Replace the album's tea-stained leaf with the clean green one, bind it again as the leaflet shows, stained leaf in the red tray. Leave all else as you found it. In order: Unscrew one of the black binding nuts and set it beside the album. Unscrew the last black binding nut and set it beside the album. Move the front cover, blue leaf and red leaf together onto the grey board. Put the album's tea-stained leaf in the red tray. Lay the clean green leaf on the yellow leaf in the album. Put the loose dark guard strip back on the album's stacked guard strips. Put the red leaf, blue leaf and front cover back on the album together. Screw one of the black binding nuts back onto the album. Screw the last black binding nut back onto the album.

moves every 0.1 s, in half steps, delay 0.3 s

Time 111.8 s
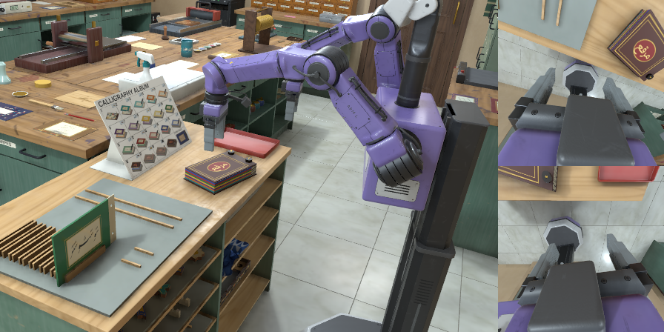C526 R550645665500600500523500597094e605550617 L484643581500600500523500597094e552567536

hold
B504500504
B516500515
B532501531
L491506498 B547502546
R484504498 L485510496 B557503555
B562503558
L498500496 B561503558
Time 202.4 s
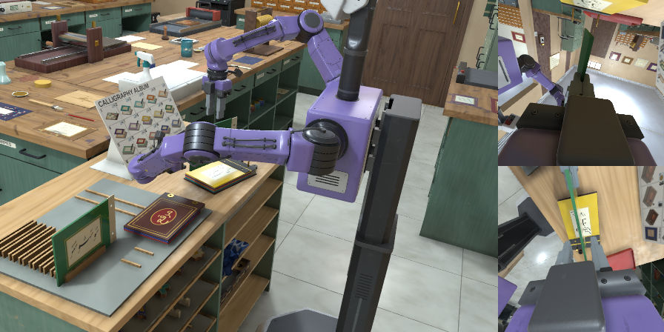C526 R481640634500600500423500564036e555565670 L467665617564500577423500564005e480618524

R500556503
R499562502
R500552500502500501500
R500538500
hold
R500508500500500500464
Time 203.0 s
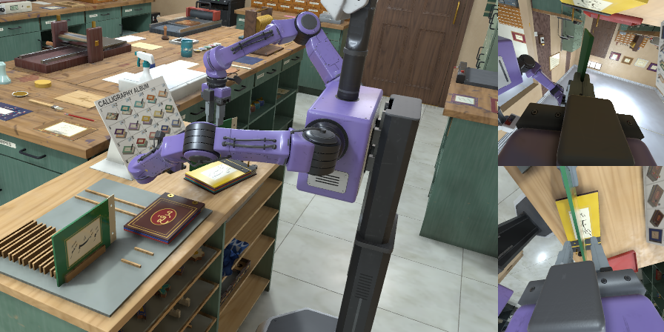C526 R481648635501600500423500564036e553567670 L467665617564500577423499564005e480618524

hold
R500500500
hold
L500500500500500500529
hold
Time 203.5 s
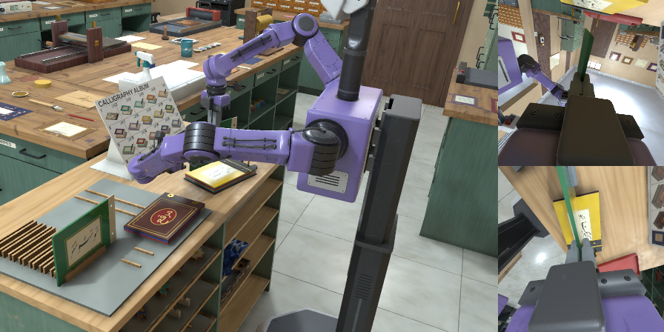C526 R481653635500600501423500564005e551568670 L467665617563500577423500563005e480618524

L500500500
hold
R503498502e502504507 L498498496
R517496518e515500519 L484498478
R531492539500502500500e533496533 L467498454499504504500
R542490570503512500500e552490540 L453498426495518526500
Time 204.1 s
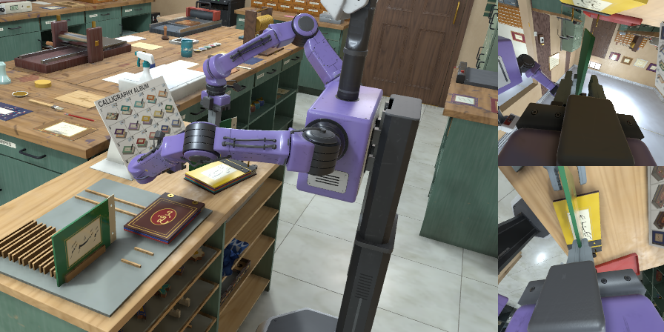C526 R481653635500600501423500564005e551568670 L467665617563500577423500563034e480618524

R547490592504526501500e563488543 L450498408487534553500
R546494611507538501500e566488539 L451496396480548578500
R544496620507546501500e564490535 L454494393477556591500
R541498623509550502500e559492528 L452492392477560596500
R539496623509552502500e554494524 L448492391475562597500
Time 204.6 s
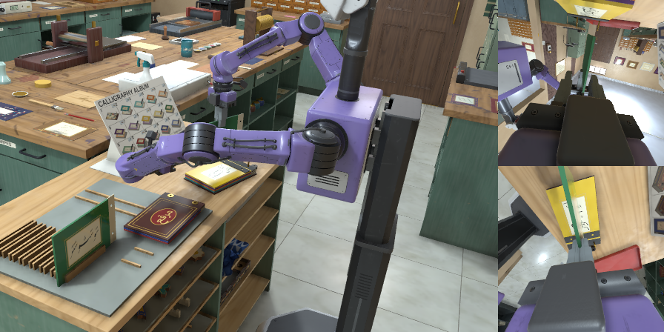C526 R487652645500600502427498569005e559567676 L460665606569511572429492570034e480617523

R536498624510554500500e548494520 L443490390475562597500
R536498624510554500500e543498516 L439488389476562600500
R536498627512554501500e540498513 L433484390476562600500
R537498625510554503500e536500513 L430482391477562598500e554390446
R537496625510554503500e530500510 L430476388481568587500e553414435
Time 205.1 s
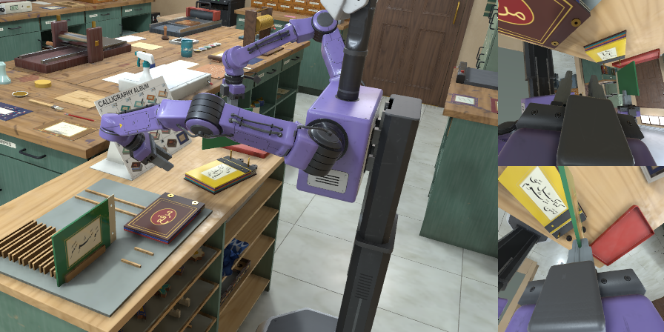C526 R496651672500600507457493590005e572565683 L449664583563570534479473594034e482597523

R537498625510554503500e523502510 L428474384487576573500e545444419
R536500624510554500500e515504507 L428472374495590546500
R535500621512554501500e507506508 L427474365500600523500
R532506613513552500500e498506506 L427476355499608507500
R529512603516548499500 L427478353499610502500
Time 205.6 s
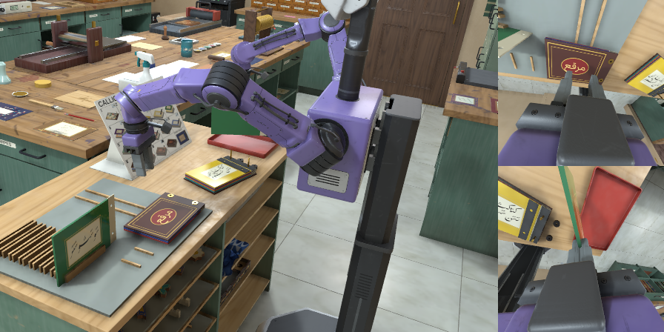C526 R504651702503599514501486599005e581566687 L433659556506600501546496589034e494575507

R523528581521540496500 L430480352499612502500
R516542561529530492500 L430484355499612502503
R509556535537516488500 L433498357500610500500
R502560514539506485500 L436512364500604500500
R497552500534500486500e429502465 L450522391498582499500
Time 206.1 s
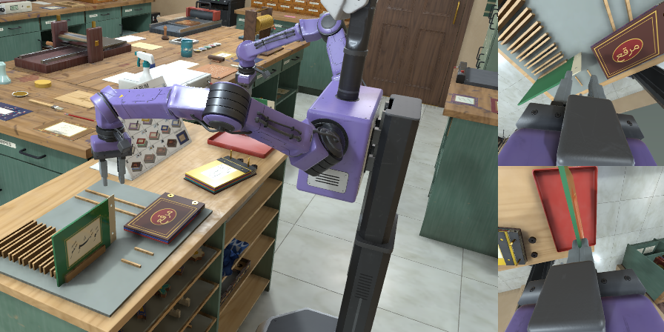C526 R510654723509597521533477592005e579567688 L419655528500600500593500535034e494584493

R498540496524500488500 L468520424499558502500
R500522497514500495500 L485512463499530502500
L495502486
hold
R500498500 L500498500499500502500
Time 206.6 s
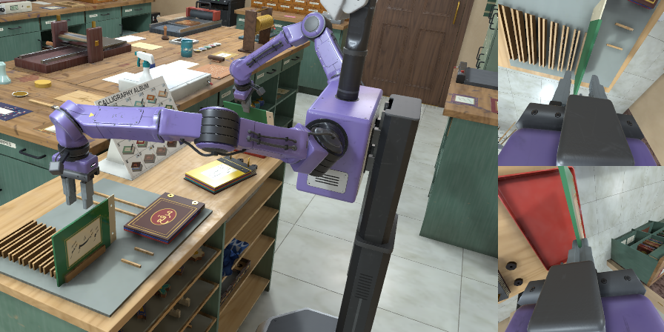C526 R511665727520588543536452580005e564567681 L407657501501600500594499467037e490595490

hold
hold
hold
hold
R502510501501500498500 L503516500
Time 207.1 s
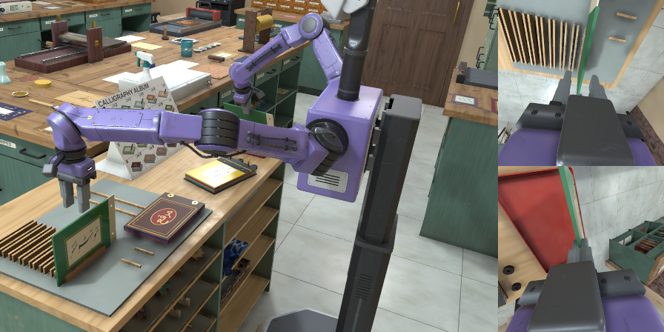C526 R511667727520587545536450579005e563567680 L407657499500600500592500461037e490596490

R502520501 L503534500
R502532501 L506554499
R500536500 L506560499e504522485
R503532500 L507552501
R503524500500500500510 L507536501
R500512497504500498505 L502516501
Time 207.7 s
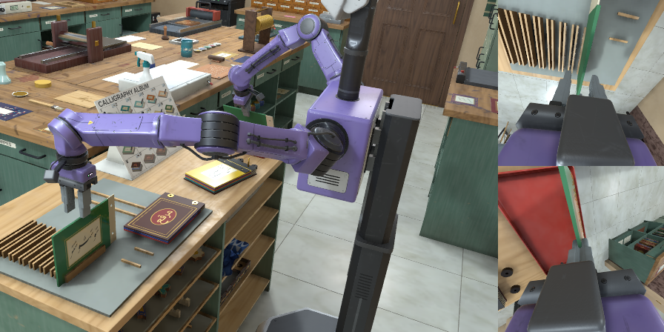C526 R511669727521586546535450579005e561569680 L407662499500600500592500461037e490597489

R499510494507500498500 L503508500500500500463
R494510488509500495500 L500502500
R493514482509500495511
R490522477508500496500
R490528474507500498508
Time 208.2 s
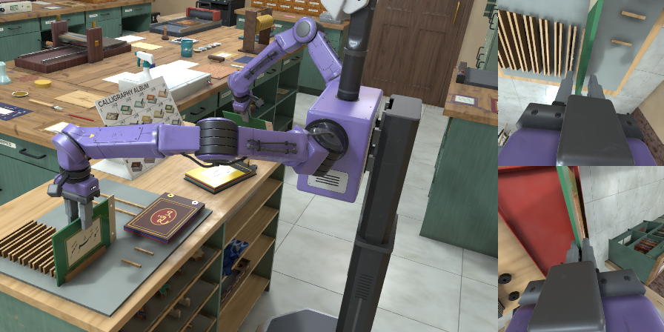C526 R511675726522585548535447577009e556571679 L408669499500600500592500461005e490600488

R490536474e470520490
R490540477501500498508e472522494 L500498500
R492546478e473528499 L500490500
R490550480500500500505e472528496 L500480500
R492552484499500502500 L500460500
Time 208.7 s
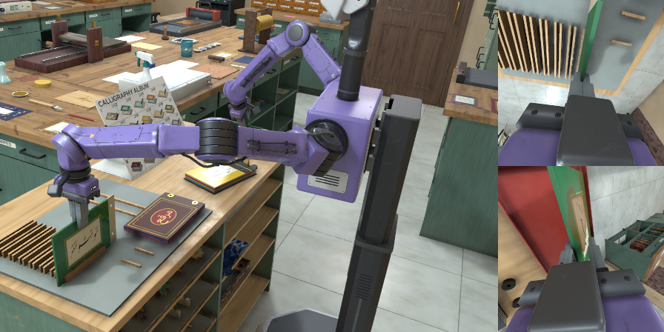C526 R509680722524582552533442575028e550573675 L408669499500600500592499461005e490600488

R495550486496500502500 L502442504
R497544488492500504500 L513420523502502501500
R495534486491498505500 L526414548500504500500
R494524488489498507500 L543430579500506500500
R494518488487500507503 L554456600500508500500
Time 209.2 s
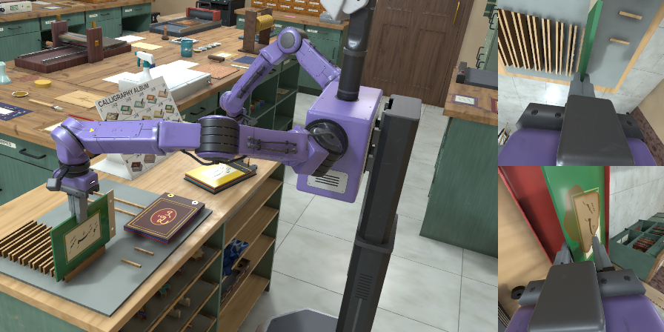C526 R507691718524582552534443575042e544580674 L408664499500600500592500461005e490598488

R494514488487500507500 L562478613500508500500e518470493
R494510488488500506500 L563484617500508500500e513474500
R494504488 L565486619501508498500
R496502489 L563484617501508498500
R498500493 L563486617501510498500
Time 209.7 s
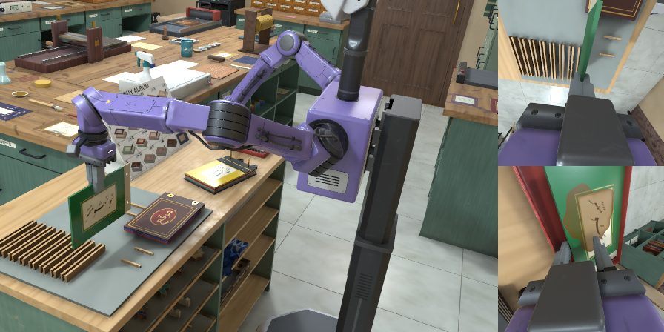C526 R506697715520587545536451579045e545582677 L416651516499600499590501457005e495589486

R499496494 L563484617501508498500
R496478489 L565486619501508498500e495474539
R490452477497498500500 L563484617501508498500
R484420455495490504500e537446491 L563484617501510498500
R483396437491480505500e559430492 L563484615500510500500
